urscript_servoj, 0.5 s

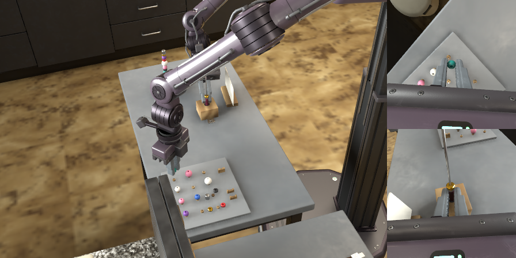R joints 40 15 -65 29 -61 33 -14, 457 -30 58, -9 86 -50, 99 10 0, 9. L joints 70 22 -124 45 -46 12 90, 558 270 53, 1 0 -100, -56 -83 0, 14. Torso joints 930. Base. Camera 450 1227 1067, 3 -74 -67, -100 0 -5
servoj([0.6978, 0.2611, -1.1401, 0.5127, -1.0618, 0.5717, -0.2399]) # right
rq_move(235) # right
servoj([1.2205, 0.3792, -2.1566, 0.7790, -0.8091, 0.2180, 1.5728]) # left
rq_move(223) # left
set_torso([0.930])
set_base([0.000, 0.000, 0.0000])

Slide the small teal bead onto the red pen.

servoj([0.6978, 0.2614, -1.1396, 0.5136, -1.0617, 0.5696, -0.2391]) # right
rq_move(255) # right
servoj([1.3397, 0.4383, -2.0037, 1.2074, -0.9980, -0.0215, 1.8502]) # left
rq_move(255) # left
set_base([0.000, 0.000, -0.0001])
